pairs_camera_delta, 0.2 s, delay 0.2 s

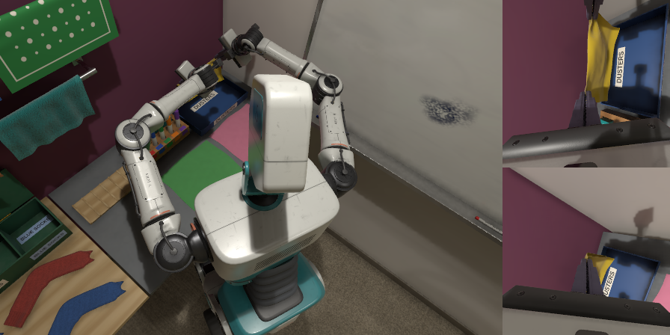R -131 -446 1289, -52 -7 85, 59 69 42, 2. L -255 -318 1200, -45 -16 88, 65 61 45, 2. Base. Camera 1799, 8 -53 -85

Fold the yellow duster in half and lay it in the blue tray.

R: position x=-31 y=-27 z=+5 rotation rx=+4.5 ry=-5.8 rz=+1.8 grip=-1 | L: position x=-26 y=-26 z=+3 rotation rx=+4.3 ry=-6.4 rz=+0.4 grip=-2 | base forward=+0 left=+0 turn_left=+0.0
